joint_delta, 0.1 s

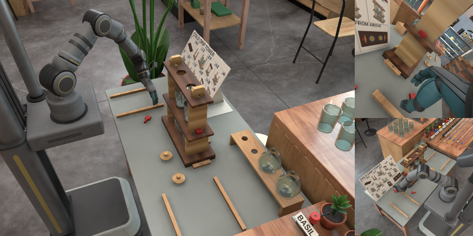R joints -31 51 2 97 -43 58 153, 442 120 83, 7 0 -100, 4 -100 0, 46, tips 13 11 104, 18 68 105, 4 70 105. Torso joints 577. Base. Camera 173 -1024 1011, 24 70 -67, 94 -34 -3

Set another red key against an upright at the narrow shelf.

R498566506351493544456493t500504500i500498500m500498500 B500500500
